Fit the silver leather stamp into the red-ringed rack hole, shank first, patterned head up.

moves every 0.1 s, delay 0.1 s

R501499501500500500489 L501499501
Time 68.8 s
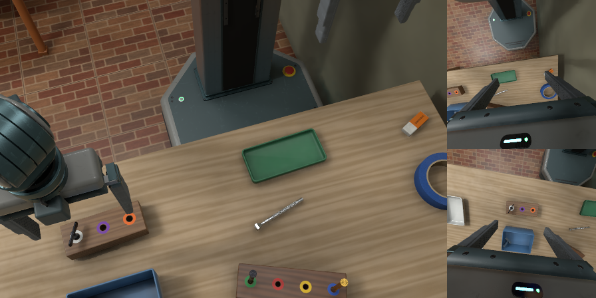C566 R443672297500600500596500529128e378618351 L551652371500600500596500529128e590526420

R507499503500503499500
R516501505501507498489
R530503507503512496500
R542505509504516495488
R552506511505519494500
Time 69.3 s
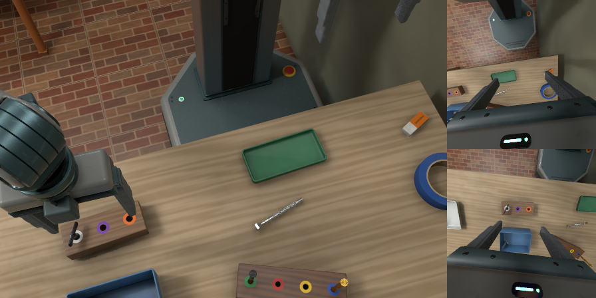C566 R448673298503600502598497521094e379618349 L551652371500600500596500529128e590526420

R557507513506521494489
R560509513506522493500e523499477 L500500502
R561510514507522493489
R562512514507522494500
R562513514508521494489
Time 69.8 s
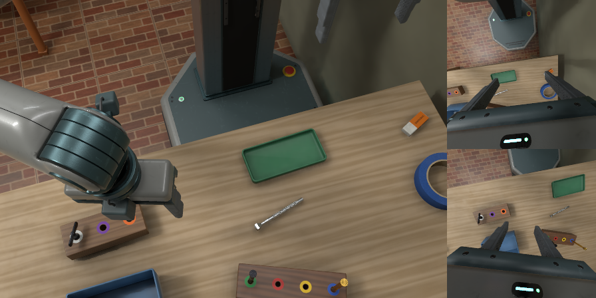C566 R471677303512599508599488491072e388618340 L551652371500600500596500529128e589526419

R562514513508521495500
R561515513509521494489e530506477 L501499501
R559516513509521495500
R557518513510521495489
R554520512510521495500
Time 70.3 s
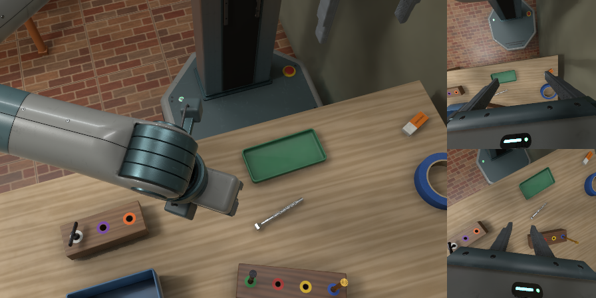C566 R495683307522596515591485461039e400619330 L551652371500600500596500529128e589526419

R551522512510521495495
R546523510510521496500
R542525510511521496500e521517488
R537527509512520497500e519518490
R531528508512520497500e514518493
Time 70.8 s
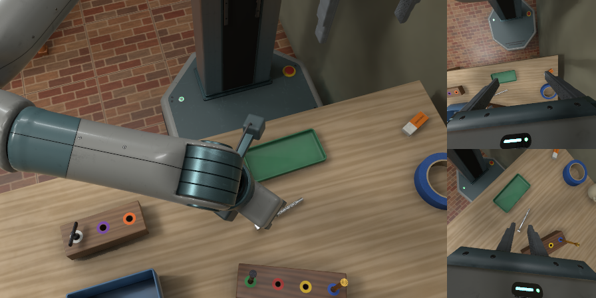C566 R514693311532592521575489434034e411625324 L551652371500600500596500529128e589526420

R525528506511519497500
R518527505510517497500
R512523504509514498500
R507518503507511499500
R503512502505507499500
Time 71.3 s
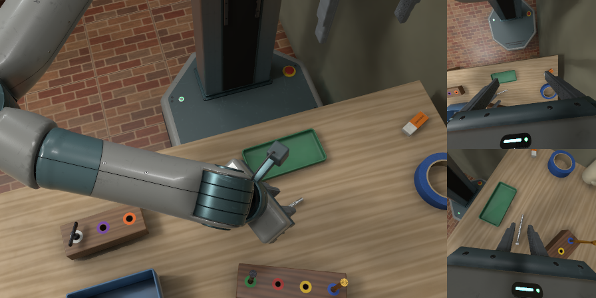C566 R522704313540588526557498418034e415633322 L551652371500600500596500529128e589526420

hold
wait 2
R501499501
hold
hold
R502498502
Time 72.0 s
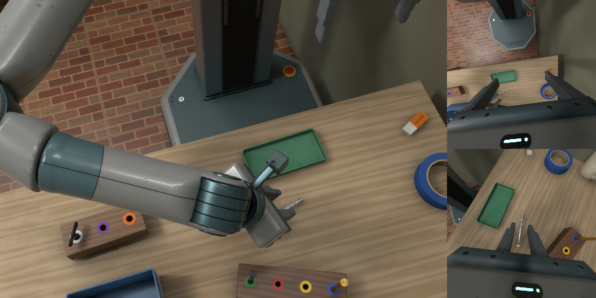C566 R523706313542586527553500415034e415635322 L551652371500600500596500529128e589526420

hold
hold
hold
R500501501
R500512501
R499524500499501500500
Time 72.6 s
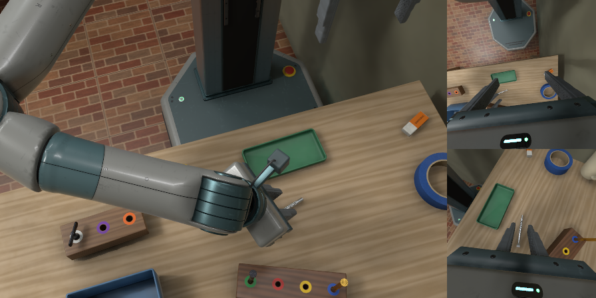C566 R523706314542587527553500415034e415635322 L551652371500600500596500529128e589526420

R499530500
R499528500
R500521501
R500514501
R500508501
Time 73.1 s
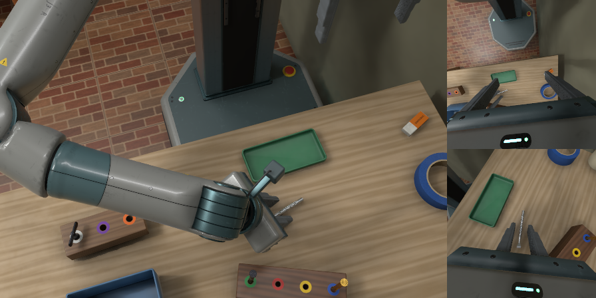C566 R523717313543587526552500415034e415640322 L551652371500600500596500529128e589526420

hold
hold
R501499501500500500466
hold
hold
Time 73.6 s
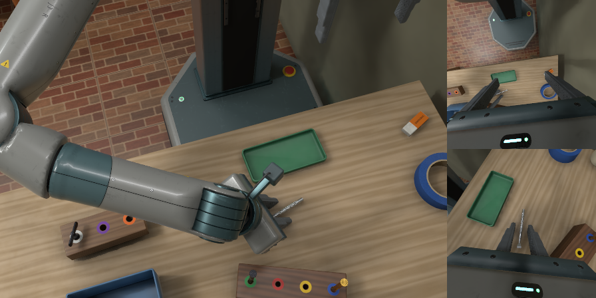C566 R523718313543587526552500415019e415642323 L551652371500600500596500529128e589526420

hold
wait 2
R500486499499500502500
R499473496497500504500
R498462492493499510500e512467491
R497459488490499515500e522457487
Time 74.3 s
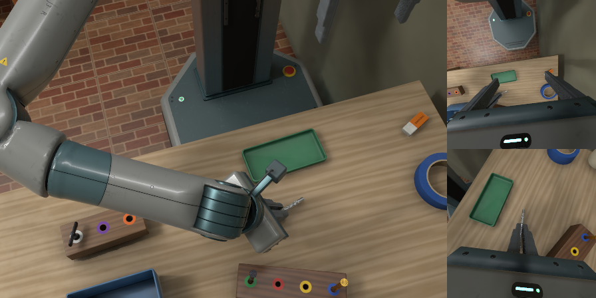C566 R522714312541588524552499415007e416640322 L551652371500600500596500529128e589526420

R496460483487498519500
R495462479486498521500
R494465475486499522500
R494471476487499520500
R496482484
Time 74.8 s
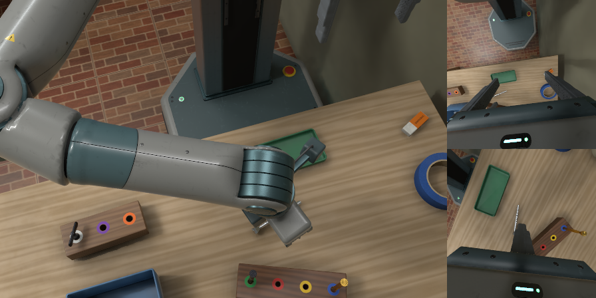C566 R521699305516598509554499416000e426623317 L551652371500600500596500529128e589526420

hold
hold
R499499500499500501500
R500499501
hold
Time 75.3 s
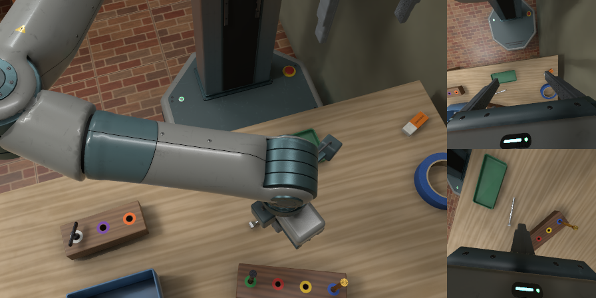C566 R520696301508600503555499416000e432617316 L551652371500600500596500529128e589526420

hold
R501501506502501497510
R500503511504501493519
R500507518508502488500
R500511522510502484510
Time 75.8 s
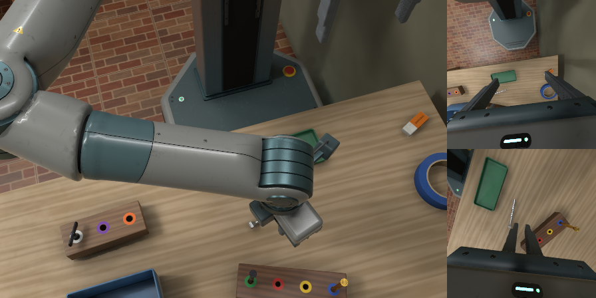C566 R520697303511599506554498416019e431618316 L551652371500600500596500529128e589526420

R501515525511503482500
R501518524511503482505
R501518521511503484500
R501517516510502486500
R502514511508502488500
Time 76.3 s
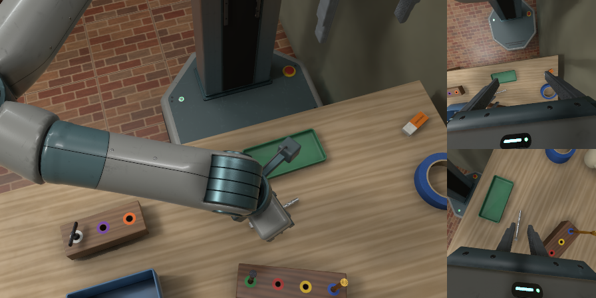C566 R520703312534592519551499414034e417629321 L551652371500600500596500529128e589526420

R502511506506501491500
R502506504503501494500
hold
hold
R501499501
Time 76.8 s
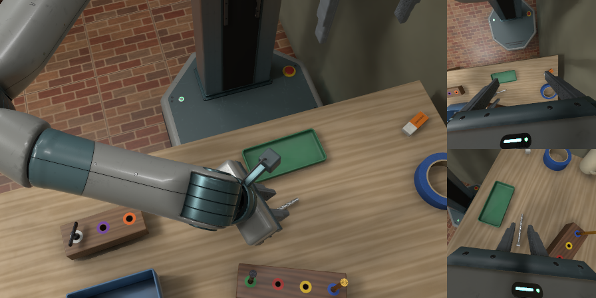C566 R520707314543587524549500413034e411636324 L551652371500600500596500529128e589526420

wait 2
R500511501501500500500
R500522501
R500529501
R501527501e505512499
R501520501
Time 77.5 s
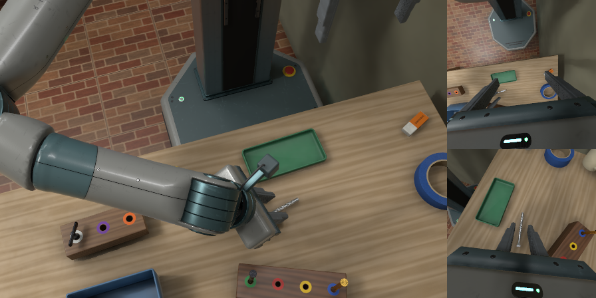C566 R520712314544586525549501413034e412639324 L551652371500600500596500529128e589526420

R500514501
R500508501
hold
hold
R501500501500500500466
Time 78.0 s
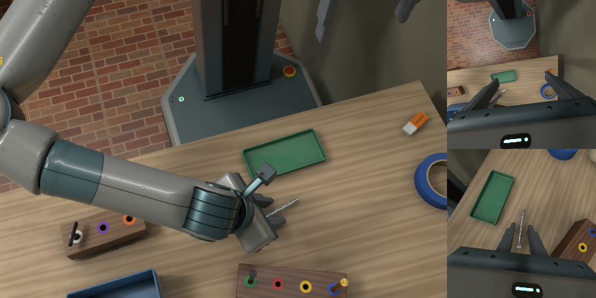C566 R520718314544586525549500413034e413641324 L551652371500600500596500529128e589526420

hold
hold
hold
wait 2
R500487500499500502500
R499474497497500505500
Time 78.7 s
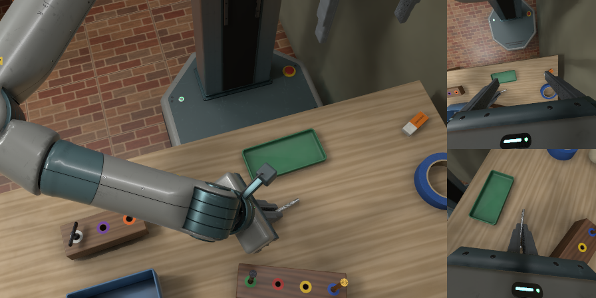C566 R520718313544586525549500413006e413641324 L551652371500600500596500529128e589526420

R499461491493499510500
R498457487490498516500
R497459483488498519500
R496462479487498521500e538453484
R496466476486498522500e542456485
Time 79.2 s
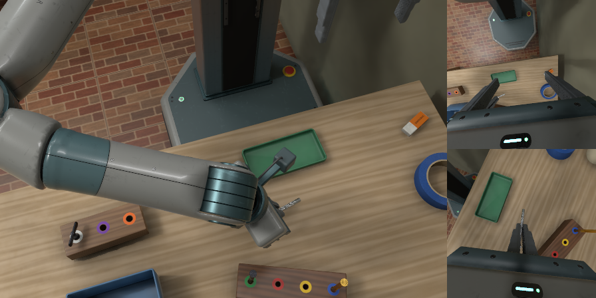C566 R519706310531593518550499414006e418630320 L551652371500600500596500529128e589526420

R495469473486498522500e544458487
R495472471485498522500
R496475469485498522500
R496479469485498522500
R497482469486498522500
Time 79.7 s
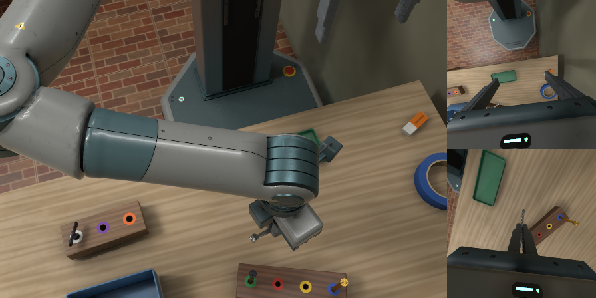C566 R517694299502600499553498415006e434614316 L551652371500600500596500529128e589526420

R497486469486498522500
R498488470486498522500
R499491472485497521500
R499495475485497521500
R500498478485497521500
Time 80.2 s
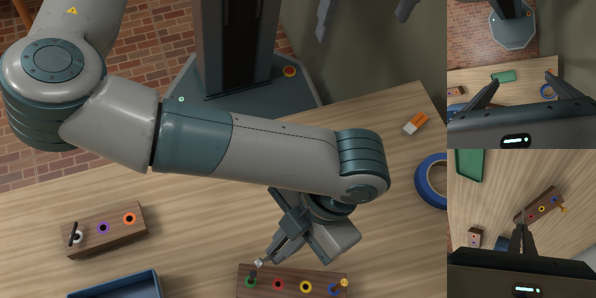C566 R516689286473594480556499417006e453606314 L551652371500600500596500529128e589526420

R502501481486498521500
R503503486487498520500
R504505490489498517500
R503507494491498513500
R502509496493499509500
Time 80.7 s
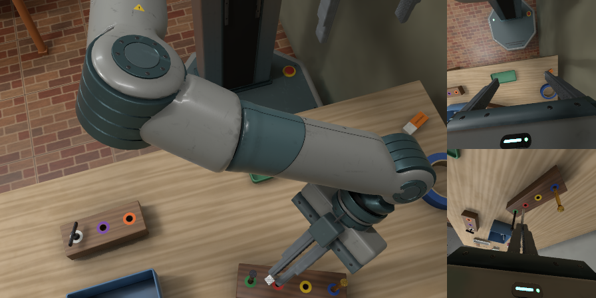C566 R517690278449578463559500419006e473606314 L551652371500600500596500529128e589526420

hold
R500504500
hold
hold
hold
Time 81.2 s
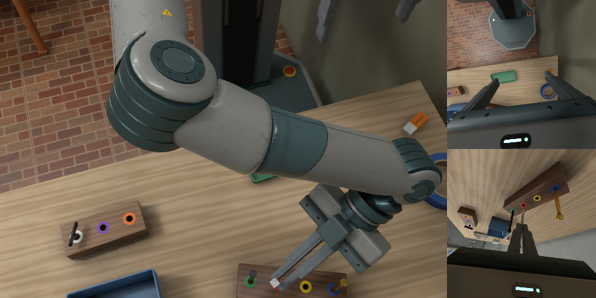C566 R517692277444571458560500420006e479608315 L551652371500600500596500529128e589526420

hold
hold
R499500501
R498500500
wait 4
R500504502
R500509502500500501500
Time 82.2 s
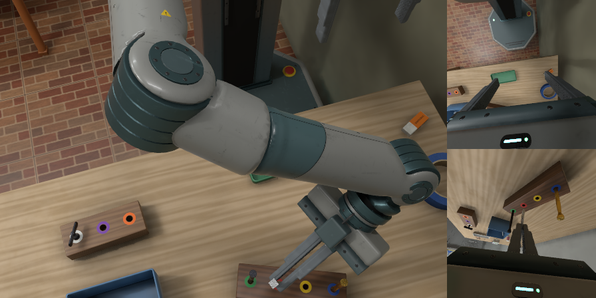C566 R517693277444571458560500420006e478608314 L551652371500600500596500529128e589526420

R500512502
R500510501
R499506501
R499503501
R499502501499500501500
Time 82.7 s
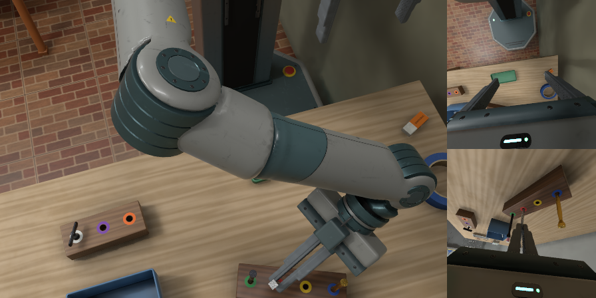C566 R517696277443571458560501420006e480611314 L551652371500600500596500529128e589526420

R500502501497500503500
R503502503494500507500
R505502504492500510500
R505501504493499509500
hold
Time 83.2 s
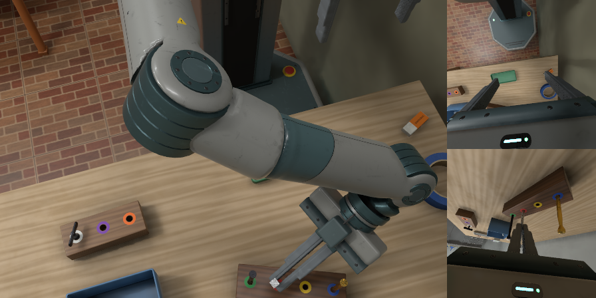C566 R518698277439565455559500420006e484613315 L551652371500600500596500529128e589526420

R501499502498500502500
hold
hold
hold
R502502502497500504500
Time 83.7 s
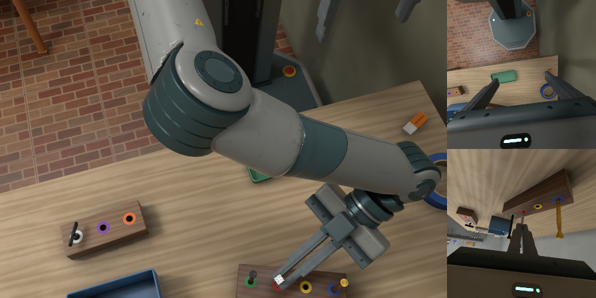C566 R518698278436561453560500420006e488614316 L551652371500600500596500529128e589526420

R503505504495500508500
R503509504494500508500
R503512503495500506500
R501513502
R500512502
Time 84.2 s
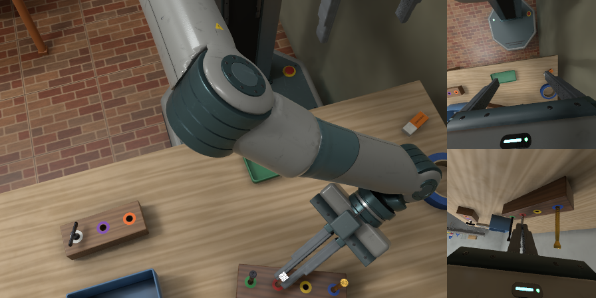C566 R519701279431553450559500419006e494618317 L552652371500600500596500529128e589526420

R499508501
hold
hold
hold
hold
R500501501501500500520
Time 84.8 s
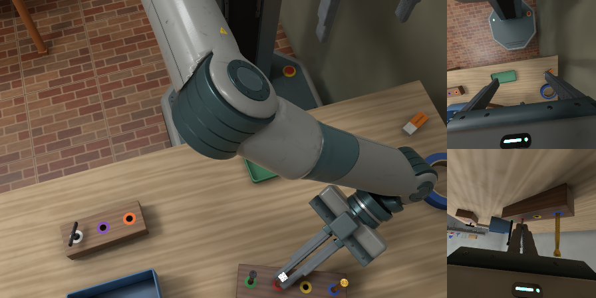C566 R519703279431552449559500420006e496621317 L551652371500600500596500529128e589526420

hold
hold
hold
R501495503
R505490505
